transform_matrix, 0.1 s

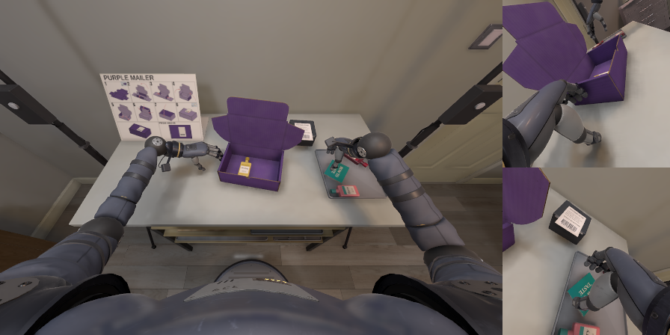R 536 -318 397, 1 4 -100, 99 -16 1, 68, tips 14 6 124, 21 88 126, 4 88 126, -12 89 122, -27 91 109. L 561 172 332, 4 -38 -92, -31 88 -37, 78, tips 15 -1 124, 21 -93 126, 4 -93 125, -12 -94 121, -28 -95 107. Base. Head 0 54. Camera 123 0 919, 58 0 -81, 0 -100 0
right matrix: 0.159 0.987 0.015 0.536 0.986 -0.160 0.045 -0.318 0.047 0.007 -0.999 0.397; gripper: 0.068; thumb: 0.014 0.006 0.124; index: 0.021 0.088 0.126; middle: 0.004 0.088 0.126; ring: -0.012 0.089 0.122; little: -0.027 0.091 0.109
left matrix: -0.951 -0.305 0.041 0.561 -0.298 0.877 -0.378 0.172 0.080 -0.372 -0.925 0.332; gripper: 0.078; thumb: 0.015 -0.001 0.124; index: 0.021 -0.093 0.126; middle: 0.004 -0.093 0.125; ring: -0.012 -0.094 0.121; little: -0.028 -0.095 0.107
base: 0.000 0.000 0.000
head: 0.000 0.951

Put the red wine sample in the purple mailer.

right matrix: 0.319 0.947 0.031 0.555 0.946 -0.321 0.050 -0.352 0.057 0.014 -0.998 0.392; gripper: 0.067; thumb: 0.015 0.006 0.124; index: 0.021 0.088 0.125; little: -0.028 0.091 0.108
left thumb: 0.014 0.000 0.124
head: -0.002 0.950
